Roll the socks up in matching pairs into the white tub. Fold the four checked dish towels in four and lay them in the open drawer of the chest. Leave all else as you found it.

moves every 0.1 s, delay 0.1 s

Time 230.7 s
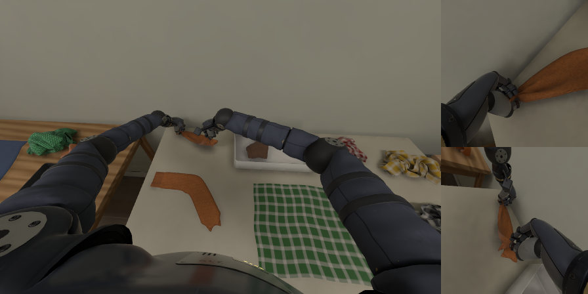C552 R489635367500600500448500585000t517549621i523559626m504551623r487551622l473552610e568577301 L440665405500600500467500406007t516459621i521439624m504436624r487438622l472436609e412587311 E512552

Lt499505502r500501500l500501500
Lt500505501i500497501m500499501r500499500l500498500
L499505498t500503501m500498501r500501500l501500500
Lt500497500i500499501m500499501r500501500
Lt501491498i500502500m500501500
Lt501488496i500504499m500502500l500501500
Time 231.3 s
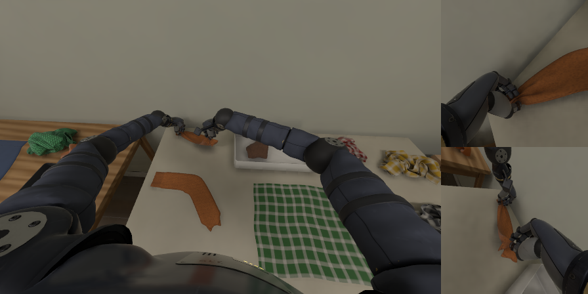C552 R489635367500600500448500585000t517549621i523559626m504551623r487551622l473552610e568577301 L440665405500600500467500406012t515465623i521439624m504437624r487440622l473437609e412587311 E512552

Lt502483493i500509497m500505499r500501500l500502500
Lt501485494m500505499
Lt503477488i499514495m500507498r500501500
Lt503474486i499516494m500507497r500501500l500501500
Lt504473485i499518493m501508497r500502500l500501500
hold
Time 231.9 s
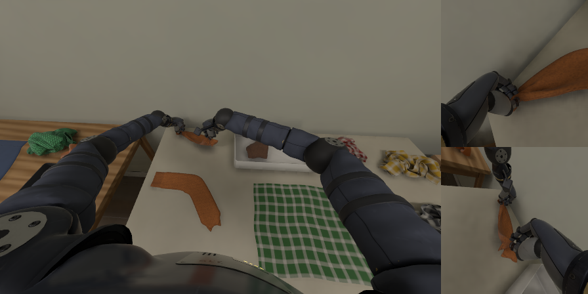C552 R489635367500600500448500585000t517549621i523559626m504551623r487551622l473552610e568577301 L440665405500600500467500406000t516456621i521440624m504440624r487441622l473440609e412587311 E512552

Lt504473484m501508497r500502500l500502500
L501506498499501500500i498520492
Lm500508497
Lt503473484i497520492r500501500l500501500
L500506498l500501500
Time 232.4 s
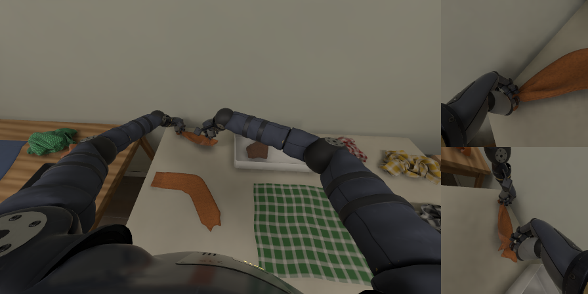C552 R489635367500600500448500585000t517549621i523559626m504551623r487551622l473552610e568577301 L440665405500600501467501406000t517454620i525441624m505442623r487444622l473442609e412587311 E512552

Lm500508497r500501500
Lt504473484i496520492r500501500l500501500
hold
Lr500501500
R502501500 L499502499499499501500t505472484i497521491l500501500
R507500498 L499495498499498501500
R511499497 L499487497499498501500m501508497r500501500
R513498495500499501500 L501480497500497500500m501509496l500501500
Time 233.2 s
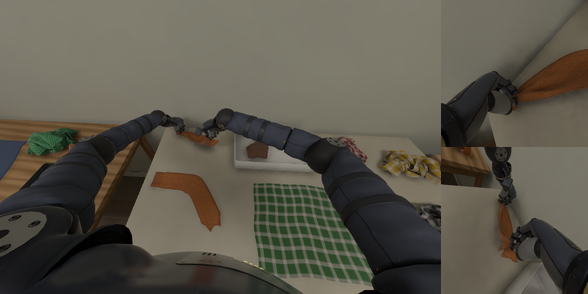C552 R490635366500600500448500585000t517549621i523559626m504551623r487551622l473552610e570577300 L440664404500600500468500405000t514453621i520440625m503443624r487446622l472444609e411587310 E512552

R515498493 L502476495500496500500t506472483i500523490r500501500
R515499491 L503474493499496500500
R515499490e518497496 L504474491499495500500t506472483
R515499490 L506474490500494500500i493519492m501510496r500501500l500501500
R514498490 L509475487500494500500
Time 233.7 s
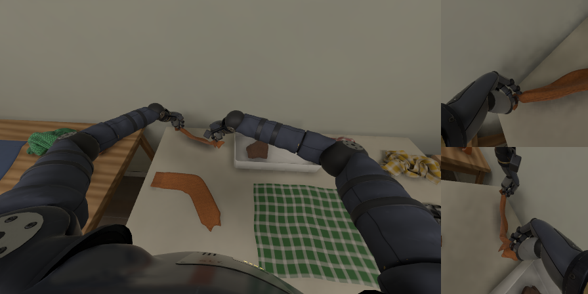C552 R498635362500600500447500585000t517549621i523559626m504551623r487551622l473552610e579577298 L441651401500600499475499403000t516451620i528444624m503442624r487447622l472445609e402581308 E512552

R512499489499500500500 L512475485500494500500
R510499489 L512478484500494500500t505473483i493519491m501511495r500501500
R509499490 L512482485499495500500
R507500491 L511485486499496500500
R505500493 L511487488500497500500t506473484
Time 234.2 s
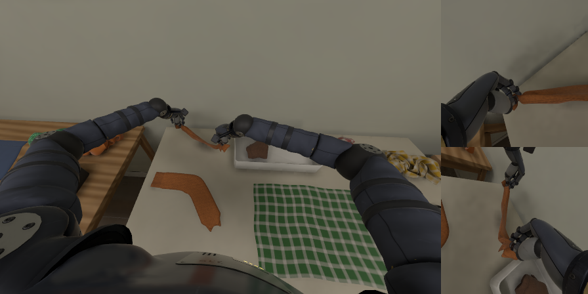C552 R504634357500600500447500585000t517549621i523559626m504551623r487551622l473552610e587577296 L447639393500600499486499401000t514451620i525444625m503442625r487448622l472446609e396577305 E512552

R504500495 L508492491500497500500i495520491
L504496495
hold
Li501522490
hold
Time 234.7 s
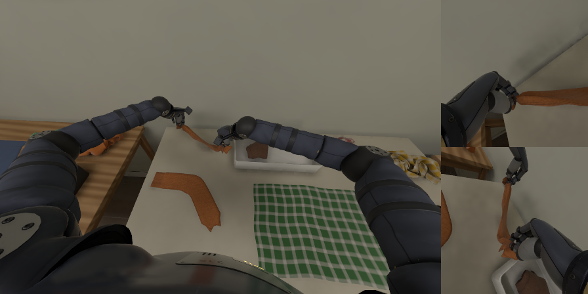C552 R506634354500600499447500585000t517549621i523559626m504551623r487551622l473552610e589578295 L450635389500600500490499401000t510450620i518442625m502440626r487448622l472446609e395576304 E512552

B498500500
B489500500
B475500500
B461500500
B450500500
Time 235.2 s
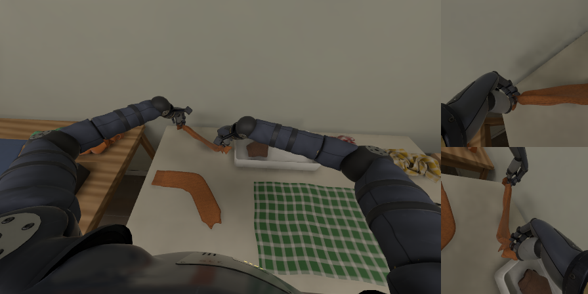C553 R506635354500600499447501585000t517549621i523559626m504551623r487551622l473552610e589577292 L450636388500600499490499401000t511450620i522443626m503440626r487448622l472446609e395576302 E512552

R499496493 B443500500
B441500499
B443500499
B449500500
B459500500
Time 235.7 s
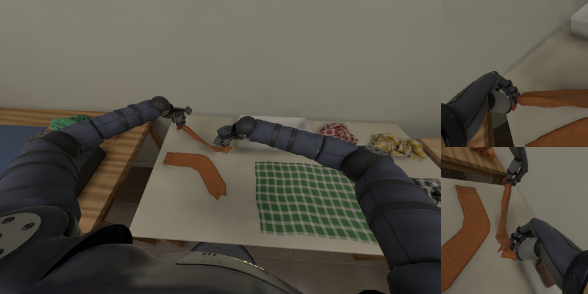C552 R506634355500600500447500585000t517549621i523559626m504551623r487551622l473552610e589578293 L450635389500600500490500401000t511450620i522443626m503440626r487448622l472446609e395576303 E512552

B472500500
B487500500
hold
hold
hold
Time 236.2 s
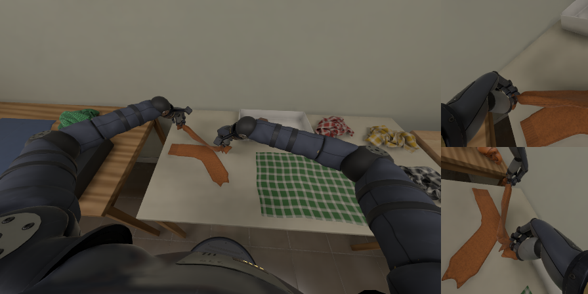C552 R506634354500600499447500585000t517549621i523559626m504551623r487551622l473552610e589578295 L450635389500600500490500401000t511450620i522443626m503440626r487448622l472446609e395576305 E512552

hold
hold
hold
hold
hold
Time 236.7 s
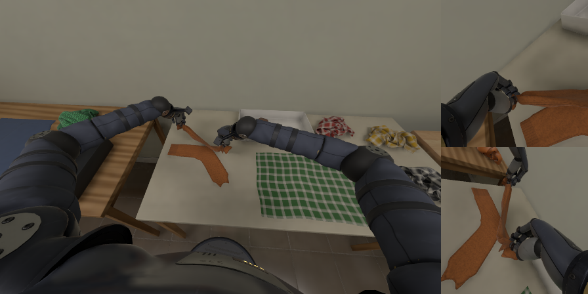C552 R506634355500600499447500585000t517549621i523559626m504551623r487551622l473552610e589578295 L451635389500600500490500401000t511450620i522443626m503440626r487448622l472446609e395576305 E512552

hold
hold
hold
hold
hold
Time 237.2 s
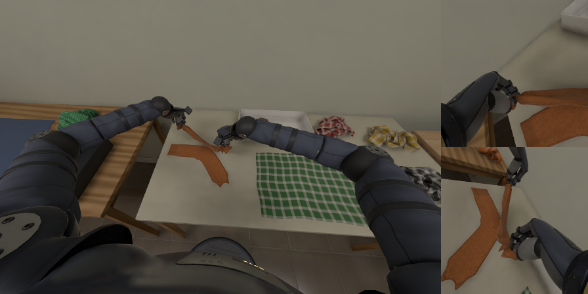C552 R506634354500600499447500585000t517549621i523559626m504551623r487551622l473552610e589578295 L450635389500600499490499401000t511450620i522443626m503440626r487448622l472446609e395576305 E512552

hold
R500504499 L500504499
R500509499 L500508499
R500512500 L500510500500499500500
R500512500 L500510500
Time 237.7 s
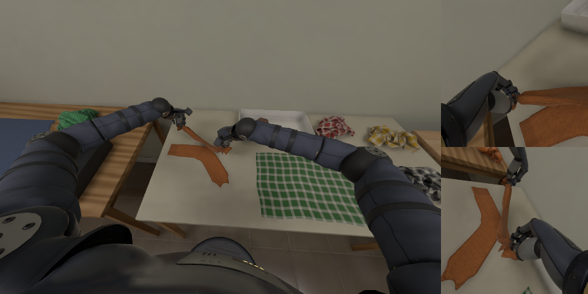C552 R506636354500600499447500585000t517549621i523559626m504551623r487551622l473552610e589579294 L450637389500600499490499401000t511450620i522443626m503440626r487448622l472446609e396576304 E512552

R500512499 L500510499
R499512498 L500511499
R499513498 L499511498500499500500
R499514498 L499512498
R499514498 L499513498501499500500
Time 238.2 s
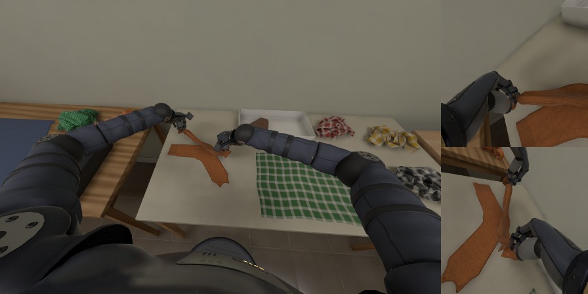C552 R505644354500600499447500585000t517549621i523559626m504551623r487551622l473552610e588583293 L450644389500600499491499400000t511450620i522443626m503440626r487448622l472446609e397579304 E512552

R498513497 L498513498
R498512496501501500500 L497512497500499500500
R497511494 L497512496500499500500
R496511491 L495512492500498500500
R494510488i496475489 L492511490
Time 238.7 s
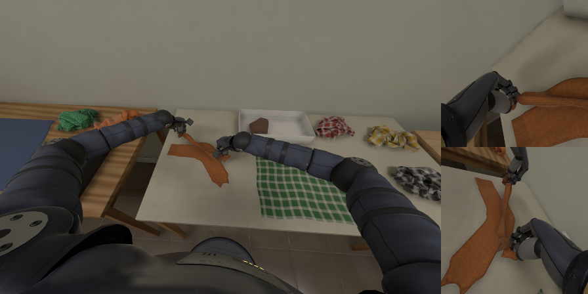C552 R504650352500600500448500585000t517549621i523559626m504551623r487551622l473552610e587587292 L449650387500600500493500400000t511450620i522443626m503440626r487448622l472446609e397582303 E512552

R493509486e499504498 L490510488500498500500
R493508484 L489509487
R495506485t503527483m500494497r500499500 L489508488500499500500
R496506485 L491507489
R497505487m501494497 L492506490
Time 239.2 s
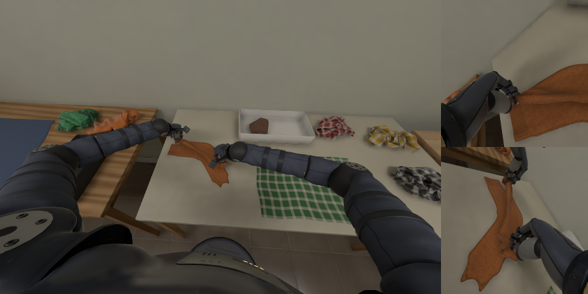C552 R501655344500600500448500585000t517549621i523558626m504551623r487550622l473552610e586591290 L443656381500600500496500400000t511450620i522443626m503440626r487448622l472446609e392583297 E512552

R497504487 L493506490
R497503488 L493505491
R497503488 L493504492
R498503489 L494503493
R498502490 L494504493
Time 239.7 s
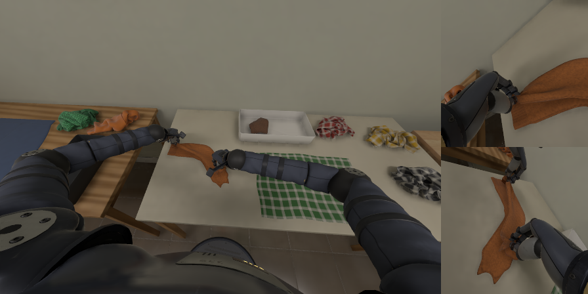C552 R499657337500600500448500585000t517549621i524558626m505551623r487550622l473552610e587594287 L440659376500600500496500400000t511450620i522443626m503440626r487448622l472446609e388582294 E512552

R498501491 L495503494
R498501491 L496502494
hold
R500500498 L499501499
hold
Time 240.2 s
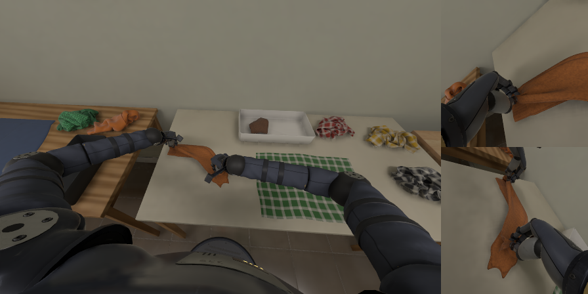C552 R498658333500600500448500585000t517549621i524558626m505551623r487550622l473552610e587595286 L437660373500600500496500400000t511450620i522443626m503440626r487448622l472446609e387582292 E512552

hold
R500502500 L500501500
R500504500 L500502500
R500506501 L501503500
R500507502 L502503501
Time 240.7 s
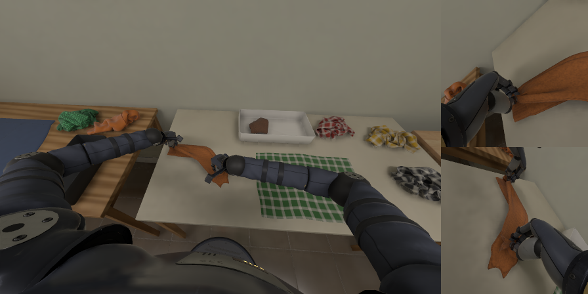C552 R498658333500600500448500585000t517549621i524558626m505551623r487550622l473552610e587596286 L437661373500600500496500400000t511450620i522443626m503440626r487448622l472446609e387582292 E512552

R500507502 L502503501
R500507501500499500500 L501503501
R500506501 L501503501
R500505501 L501503500e501499502
Le500498502
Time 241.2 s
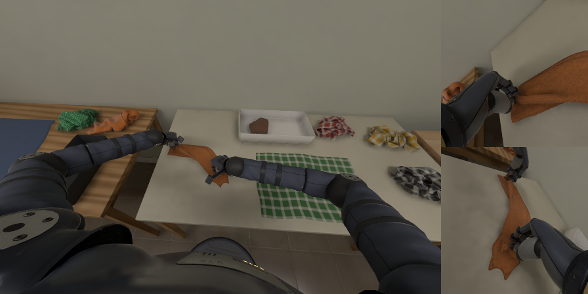C552 R498662334500600500447500585000t517549621i524558626m505551623r487550622l473552610e586597286 L438663374500600500496500400000t511450620i522443626m503440626r487448622l472446609e388583293 E512552

hold
hold
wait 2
L500501501
hold
L500501500
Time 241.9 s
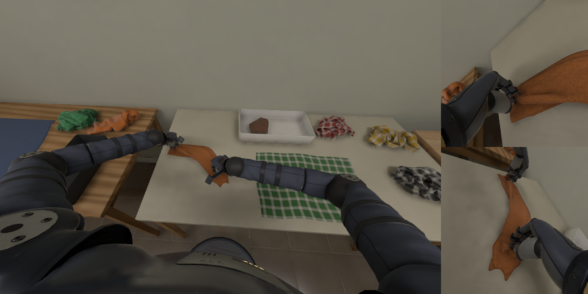C552 R498663334500600500447500585000t517549621i524558626m505551623r487550622l473552610e586597286 L438663374500600500496500400000t511450620i522443626m503440626r487448622l472446609e388583293 E512552

Rt503524486i496477490m500495497r500501500 Lt508476486i498520491m502513494
Rt500510495i497486495m500500499r500504500l499503500 L500499500t506490495i499512495m502509496r500497500l500498500
Rt499493502i498495498m500505502r500507500l499507500 Lt504507502i499503499m501504498r500495500l500495500
Rt498487504i499499499m500507502r500507500l499508500 L501500500t503513504i499500500m500503499r500494500l500495500
Rt498486504i498498499m500508503l500505500 Lt504514504l500496500
Rt498488503m500506502 L500501500t504511503i499500500m500502499
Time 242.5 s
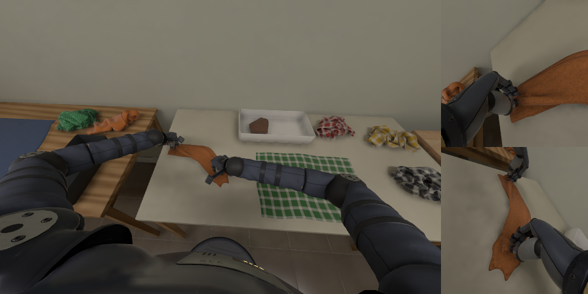C552 R498663334500600500447500585000t516541623i522558625m504555624r487556622l472559610e586597286 L438663374500600500496500400002t514460623i521443625m504442625r487443622l472441609e388583293 E512552

Rt500492501i499503500m500504501r500504500l501504500 Lt502508501i500497500m500497500r500497500l500496500
Rt500497500i500503500 L500501499t500503500r500497500
Lt499500500
L500501500
Rt500498500i500504500m500503500r500503500l500503500 Lt499502500i500496500m500496500r500496500l500497500
Rr500503500 L500501500r500497500
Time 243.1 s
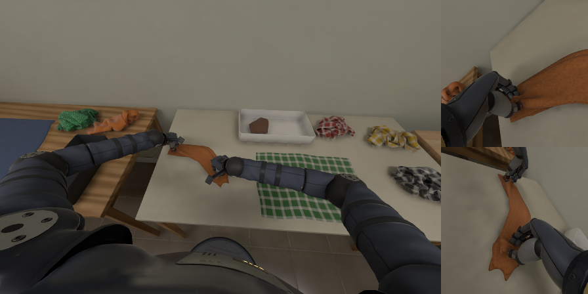C552 R498663334500600500447500585013t515532625i521560625m504561626r487561622l473563610e586597286 L438663374500600500496500400013t515468625i521440625m504440625r487439622l472437609e388583293 E512552

L501501500
L501501500i500498500
Rt500496500i500503500m500504500r500504500l500503500 L500502500t500503500i500495500m500496500r500496500l500496500
R500501500 Lt500503500i500494500
Li500494500m501495500r500497500
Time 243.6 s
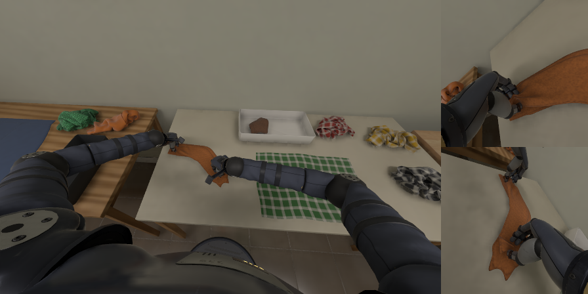C552 R498663334500600500447500585019t515530625i521564625m504564626r487565622l473567610e586597286 L438664374500600500496500400019t515470625i521436625m504436625r487435622l472433609e389583293 E512552

R500500500
Rt501496500i500504500m500503500r500503500l500504500 Lt500504500i500493501m501494501r500497500l500497500
hold
Lm500495501
Rt500499500
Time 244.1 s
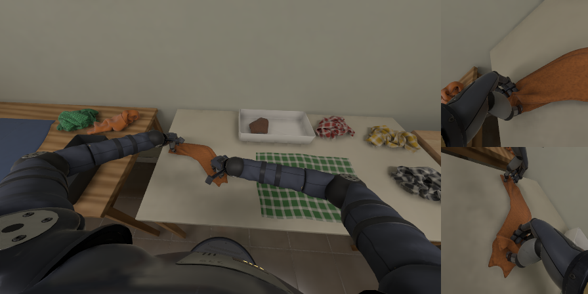C552 R498663334500600500447500585031t515524625i521570625m504569626r487570622l473572610e586597286 L438664374500600500496500400032t515476625i521428625m505429625r487430622l472428609e388583293 E512552

R500501501t500497500i500503500m500503499r500504500l500503500 Lt500504500i500494500m499495500r500497500l500496500
Lm499495500r500497500
hold
hold
Rt500496500i500503500m500504500r500503500l500504500 Lt501503500i499495500m500496500r500496500l500497500
R500501500
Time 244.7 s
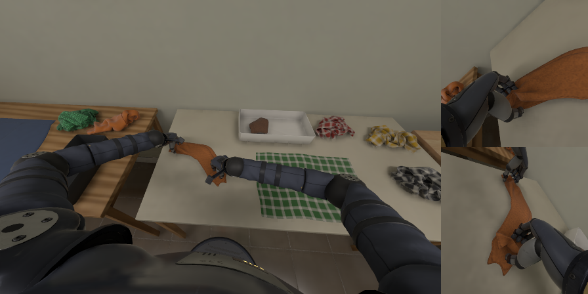C552 R498663334500600500447500585037t515521625i521573625m504573625r487574622l473575610e586597286 L438664374500600500496500400041t514479625i521423625m504424625r487427622l472424609e388583293 E512552

Li500497500
R500501500i500501500
R500501500t500496500i500504500m500503500r500503500l500503500 Lt500504500i500496500m500496501r500497500l501496500
Li500496500
hold
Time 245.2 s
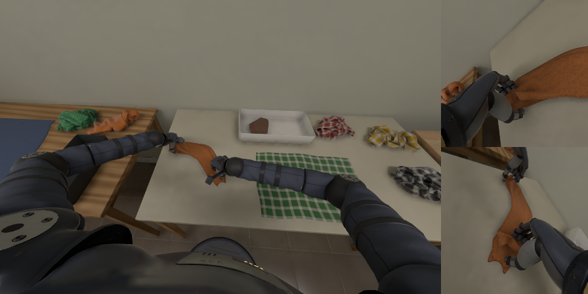C552 R498663334500600500447500585047t515516625i521577625m504578625r487578622l472580610e586598286 L438664374500600500496500400049t515484625i521419625m504419625r487422622l472419609e388583293 E512552

Rt500499500 L500501500i500499500
R500501500 Lm501499500
Li501501500m501500500
hold
L500500500i500501500m500501500
Li500502500
Lm500502500
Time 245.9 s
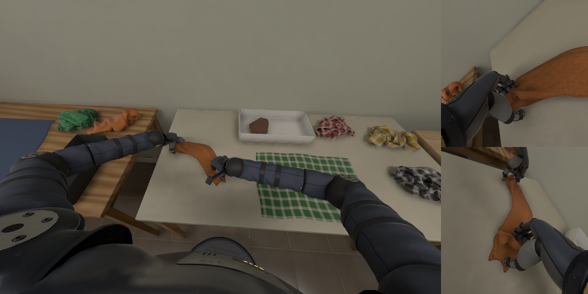C552 R498664334500600500447500585050t515514625i521579625m504579625r487579622l472581610e586598285 L438664374500600500496500400052t515486625i521419625m504419625r487420622l473418609e388583293 E512552

Li500502500
R500494500 L500496500
R500485501 L500487500m500501500
R500478501 L500480500
R500477500 L500478500500499499500
R500481499500501500500 L500479499500500499500
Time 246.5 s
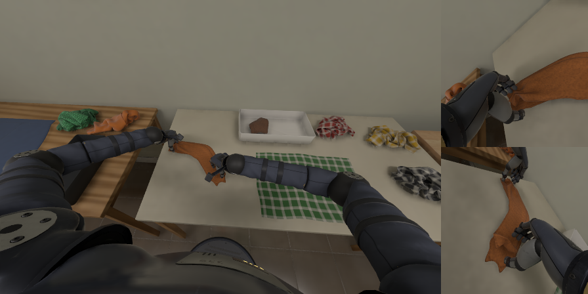C552 R498657334500600500447500585050t515514625i521579625m504579625r487579622l472581610e587596286 L438658374500600500496500400050t515486625i521421625m504421625r487420622l473418609e387581293 E512552

R500487500 L499480499500503500500
R500492499501501500500 L498480497500505500500
R501494499502502501500 L494479494500507500500
R501494498503502501500 L490477490500508500500
R502494497503502501500 L486476485500509500500
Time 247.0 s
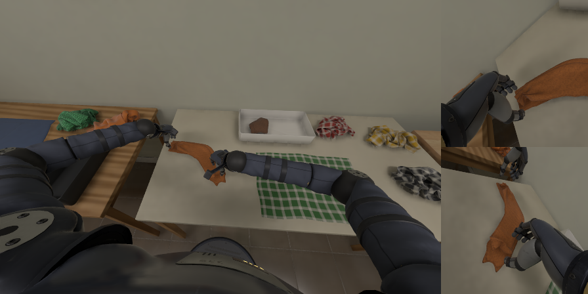C552 R499651334499600503449497586050t515514625i521579625m504579625r487579622l472581610e588594287 L436645371500600500487500401050t515486625i521421625m504421625r487420622l473418609e381573289 E512552

R502495496503502502500 L482477480500510500500
R502496496503503502500 L478477476500510500500
R502497496503503502500e504501497 L474478472500510500500
R503497496503503501500e505500497 L472480469500511499500
R503497496503502501500e505503495 L472482467499511499500
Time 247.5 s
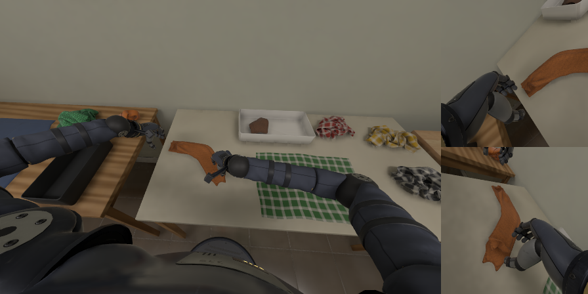C552 R500648332496600509454490588050t515514625i521579625m504579625r487579622l472581610e591595285 L423633358500600501468501405050t515486625i521421625m504421625r487420622l473418609e370559273 E512552

R503498495503502502500 L473485467499511500500
R503498496503503502500 L476488468499510500500
R502498496503503502500 L479491470500509500500
R502498497503502501500 L481494472500507500500
R502499497503502501500 L482495472499506500500
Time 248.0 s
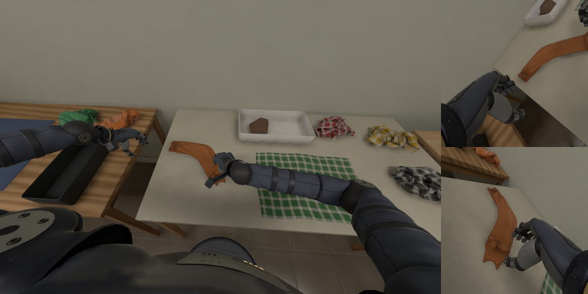C552 R501647331493599514458484589050t515514625i521579625m504579625r487579622l472581610e593598281 L411627341500600501452501412050t515486625i521421625m504421625r487420622l473418609e366544256 E512552

R502499497503502501500 L484495473499505500500e499484474
R501499497503502501500 L485496473500505500500
R501499497503501501500 L487497475500504500500
R501499497503501501500 L487498476499504500500
R501500498502502501500 L489498478499504500500
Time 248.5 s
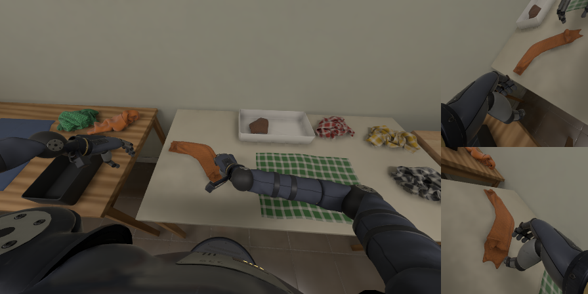C552 R502647329492598520461479590050t515514625i521579625m504579625r487579622l472581610e594600279 L403625328500600500445501416050t515486625i521421625m504421625r487420622l473418609e366538245 E512552

R501500498502502501500 L490498479500504500500
R501499498502501501500 L490499480500503500500
R501500498502501501500 L490499480500503500500
L493500485
R500500499
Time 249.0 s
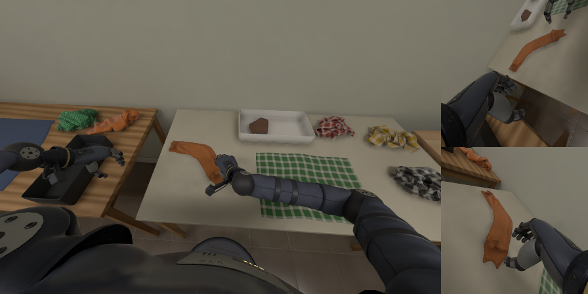C552 R502647329491597523464475590050t515514625i521579625m504579625r487579622l472581610e595602277 L398625317500600501440501420050t515486625i521421625m504421625r487420622l473418609e368535234 E512552

L500500499
hold
hold
R501500500 L501500500500501500500
L501500501 B499500502
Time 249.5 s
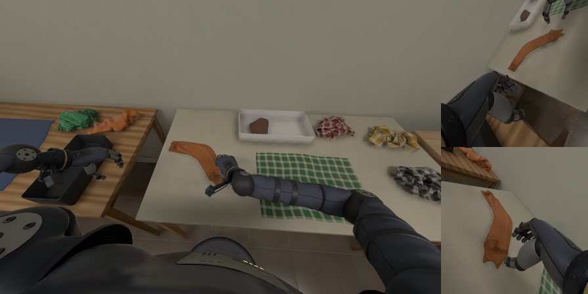C552 R502647328491597523464475590050t515514625i521579625m504579625r487579622l472581610e595602277 L398625316500600500440500420050t515486625i521421625m504421625r487420622l473418609e368535232 E512552

R502500501 L501500503 B499500503
R502500502501501500500 L501500503 B499500505
R503500502 L503500504 B498500507
R504500502500501500500 L504500506500501500500 B497500510
R505499502 L505500506 B497500511
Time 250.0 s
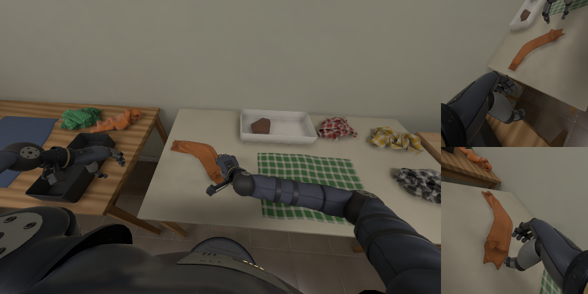C552 R503647329491597524465474590050t515514625i521579625m504579625r487579622l472581610e595602276 L399625318500600500439500421050t515486625i521421625m504421625r487420622l473418609e368536234 E512552

R507499503500502500500 L506500508500502500500 B497500512
R509500504 L508500511 B496500513
R510501504500502500500 L509500513500502500500 B495500515
R511500504500503500500 L511499513500503500500 B495500516
R512499503500503500500e507496499 L511499513500503500500 B495500517
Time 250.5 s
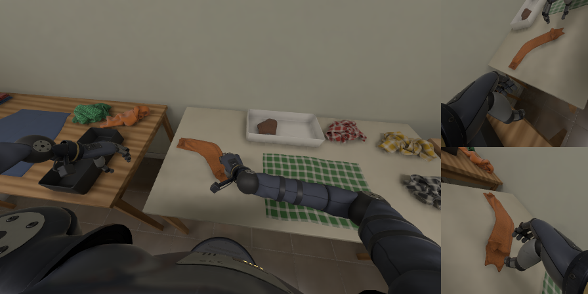C552 R507647331492597524468474591050t515514625i521579625m504579625r487579622l472581610e598602275 L403625323500600500436500423050t515486625i521421625m504421625r487420622l473418609e367538240 E512552

R513500504500503500500 L513500515500503500500 B494500519
R514500505500503500500 L514500517500503500500 B494500520
R515500504500504500500 L515500518500503500500 B494500521
R517500504500504500500 L516500518500504500500 B494500521
R518500504500504500500 L517500518500504500500 B493500522
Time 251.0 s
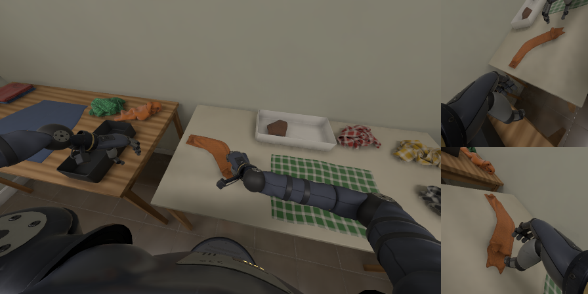C552 R515647334493597525474474593050t515514625i521579625m504579625r487579622l472581610e602600273 L410625332500600500432500427050t515486625i521421625m504421625r487420622l473418609e366542250 E512552

R518500504500504500500 L519499519500504500500 B493500523
R518500504500504500500 L520499519501504500500 B493500524
R519500504500504500500e510494495 L520500520501504500500 B493500524
R520500503500505500500e511494495 L521500520500505500500 B492500525
R520500503500505500500 L522500520500505500500 B492500525
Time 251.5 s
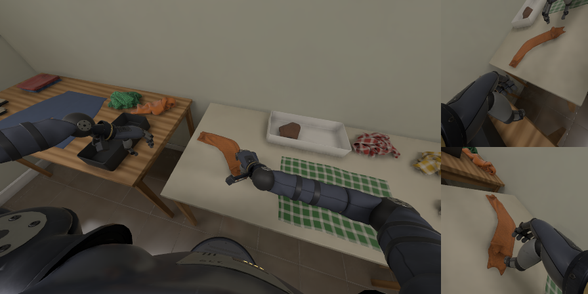C552 R525647336495597525481474595050t515514625i521579625m504579625r487579622l472581610e608599269 L421625343501600500426500433050t515486625i521421625m504421625r487420622l473418609e367549262 E512552

R521500502500505500500 L522499519500505500500 B493500525
R521499501500505500500 L523499518500505500500 B493500524
R522500501500505500500 L524500519501505500500 B493500524
R521500501500505500500 L525500518501504500500 B493500524
R520500501500504500500 L524500517500504500500 B493500523
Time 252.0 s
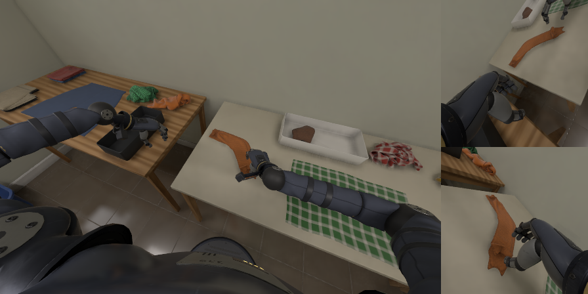C552 R537646337498597526490474596050t515514625i521579625m504579625r487579622l472581610e613597265 L433625353500600500420500440050t515486625i521421625m504421625r487420622l473418609e371558276 E512552

R520500500500504500500e510493493 L524499517500505500500 B493500523
R520500499500505500500 L523500516500505500500 B493500522
R520500499500505500500 L523500515500504500500 B493500522
R519500499500504500500 L523500514501504500500 B494500520
R518500498500504500500 L522499512501504500500 B494500519
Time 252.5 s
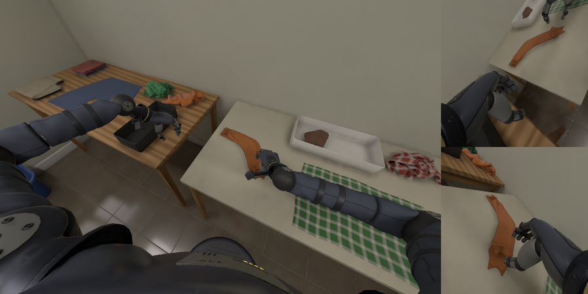C552 R549646337500597526499474597050t515514625i521579625m504579625r487579622l472581610e619594260 L447625363500600500415500447050t515486625i521421625m504421625r487420622l473418609e379565289 E512552

R517500498500504500500 L522500512500504500500 B495500518
R516500498500504500500 L521500511500504500500e514503518 B495500517
R516500498500504500500 L519500510500503500500 B495500516
R515500498500503500500 L518500509500503500500 B495500514
R513500497500503500500 L517500508500503500500 B496500513
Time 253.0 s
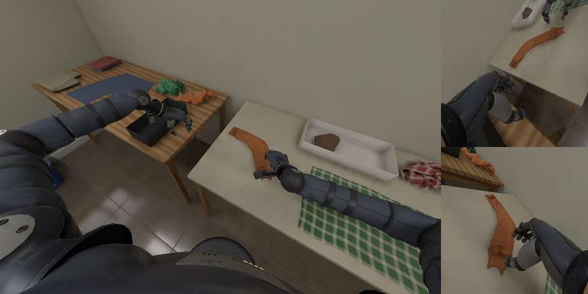C552 R557647336501597526506474596050t515514625i521579625m504579625r487579622l472581610e622592255 L458625369500600499412500453050t515486625i521421625m504421625r487420622l473418609e387568298 E512552

R512500497500503500500 L516499507501503500500 B497500511
R511500498500502500500 L514500506500503500500 B498500509
R510500498500502500500e505494497 L513500505500502500500 B498500507
R508500497500502500500 L511500504500502500500 B498500506
R506500497 L509500503 B498500505
